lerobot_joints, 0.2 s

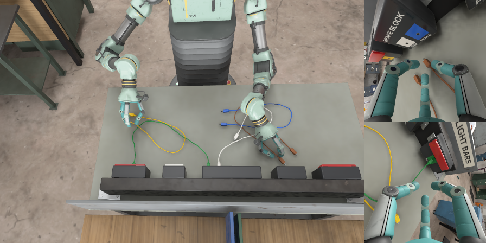R joints 41 45 -28 120 64 -106 135, 596 -310 995, 77 -4 -63, 27 -88 39, 29, tips 0 -23 147, 19 11 147, -20 11 147. L joints 41 14 -24 83 14 -100 143, 699 314 888, 65 48 -58, 28 -87 -40, 29, tips 0 23 146, 19 -11 147, -19 -12 146. Torso joints 364. Base. Camera 1059 -5 1988, -42 -8 -90, -2 100 -7
{"right_j1.pos": 40.6, "right_j2.pos": 44.9, "right_j3.pos": -27.6, "right_j4.pos": 120.4, "right_j5.pos": 64.2, "right_j6.pos": -106.3, "right_j7.pos": 135.4, "right_grip.pos": 21, "right_thumb_x.pos": 0.0, "right_thumb_y.pos": -22.7, "right_thumb_z.pos": 146.7, "right_index_x.pos": 19.3, "right_index_y.pos": 11.5, "right_index_z.pos": 146.7, "right_middle_x.pos": -19.7, "right_middle_y.pos": 11.4, "right_middle_z.pos": 146.9, "left_j1.pos": 40.6, "left_j2.pos": 14.1, "left_j3.pos": -24.2, "left_j4.pos": 82.9, "left_j5.pos": 14.1, "left_j6.pos": -99.6, "left_j7.pos": 143.4, "left_grip.pos": 21, "left_thumb_x.pos": 0.0, "left_thumb_y.pos": 22.8, "left_thumb_z.pos": 146.3, "left_index_x.pos": 19.4, "left_index_y.pos": -11.1, "left_index_z.pos": 146.6, "left_middle_x.pos": -19.3, "left_middle_y.pos": -12.0, "left_middle_z.pos": 146.5, "t1.pos": 364.1, "forward.pos": 0.0, "left.pos": 0.0, "turn_left.pos": 0.0}

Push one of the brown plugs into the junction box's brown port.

{"right_j1.pos": 40.6, "right_j2.pos": 44.9, "right_j3.pos": -27.6, "right_j4.pos": 120.4, "right_j5.pos": 64.2, "right_j6.pos": -106.3, "right_j7.pos": 135.4, "right_grip.pos": 21, "right_thumb_x.pos": 0.0, "right_thumb_y.pos": -22.5, "right_thumb_z.pos": 146.7, "right_index_x.pos": 19.6, "right_index_y.pos": 11.6, "right_index_z.pos": 146.8, "right_middle_x.pos": -19.6, "right_middle_y.pos": 12.1, "right_middle_z.pos": 147.0, "left_j1.pos": 40.3, "left_j2.pos": 14.3, "left_j3.pos": -24.1, "left_j4.pos": 82.0, "left_j5.pos": 13.4, "left_j6.pos": -98.7, "left_j7.pos": 143.8, "left_grip.pos": 21, "left_thumb_x.pos": 0.0, "left_thumb_y.pos": 22.7, "left_thumb_z.pos": 146.3, "left_index_x.pos": 19.2, "left_index_y.pos": -11.4, "left_index_z.pos": 146.3, "left_middle_x.pos": -18.9, "left_middle_y.pos": -12.4, "left_middle_z.pos": 146.4, "t1.pos": 364.1, "forward.pos": 0.0, "left.pos": 0.0, "turn_left.pos": 0.0}
